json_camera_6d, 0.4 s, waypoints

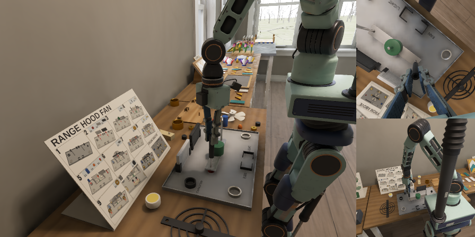R 112 62 740, 5 90 43, 52 35 -78, 16. Base. Camera 535, -5 -90 -44
{"arm": {"position": [0.112, 0.062, 0.740], "rotation": [0.852, -0.266, 0.451, 0.521, 0.346, -0.780], "gripper": 0.016}, "base": [0.000, 0.000, 0.000]}

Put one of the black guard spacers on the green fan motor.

{"arm": {"position": [0.114, 0.099, 0.758], "rotation": [0.852, -0.262, 0.453, 0.521, 0.346, -0.780], "gripper": 0.008}, "base": [0.000, 0.000, 0.000]}
